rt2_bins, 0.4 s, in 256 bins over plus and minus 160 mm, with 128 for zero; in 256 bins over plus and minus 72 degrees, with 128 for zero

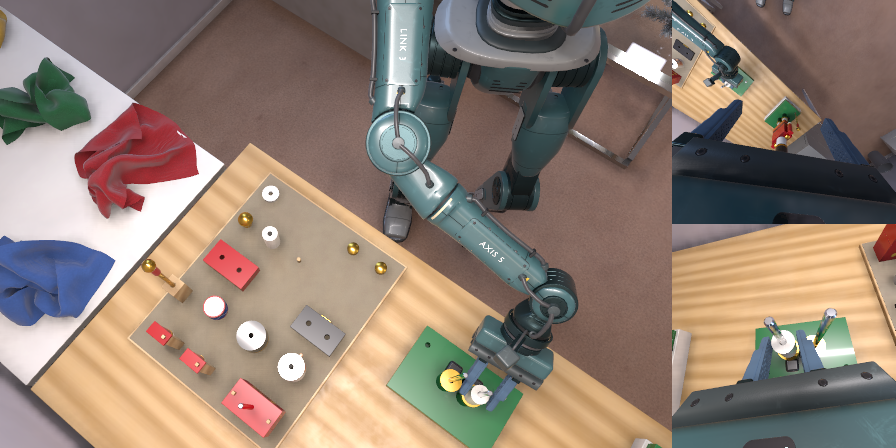R 628 -49 882, 63 -30 -71, -43 -90 0, 35. L 513 205 1315, 0 0 -100, 0 100 0, 110. Base. Camera 685 -266 1767, -34 -4 -94, -10 99 0

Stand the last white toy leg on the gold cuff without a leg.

0 117 133 140 128 128 128 174 128 128 128 128 128 128 0 128 128 128
